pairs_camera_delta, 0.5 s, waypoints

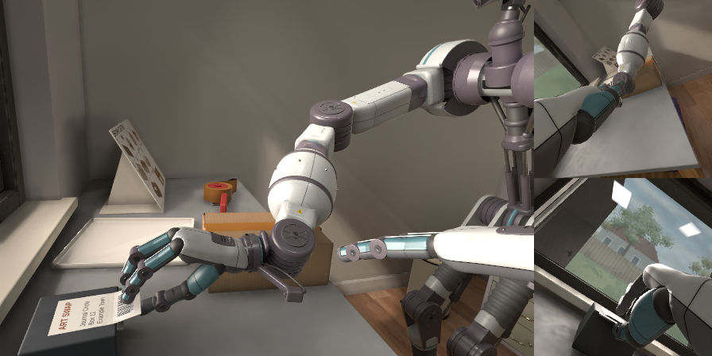R -189 177 482, -79 60 -12, -51 -76 -41, 13, tips 22 40 153, 30 74 155, 6 74 155. L 181 164 320, -18 91 37, 58 41 -70, 35, tips 72 -128 92, 38 -177 120, 6 -190 126. Base. Camera 1177, 7 -97 -25

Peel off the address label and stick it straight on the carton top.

R: position x=+0 y=+0 z=+0 grip=-13 thumb thumb_x=-1 thumb_y=+9 thumb_z=+0 index index_x=+0 index_y=-9 index_z=+0 middle middle_x=+0 middle_y=-9 middle_z=+0 | L: rotation rx=-0.2 ry=-0.7 rz=-0.2 grip=-1 thumb thumb_x=+0 thumb_y=-1 thumb_z=+0 index index_x=+0 index_y=+0 index_z=+0 middle middle_x=+0 middle_y=+1 middle_z=+0 | base forward=+0 left=+0 turn_left=+0.0
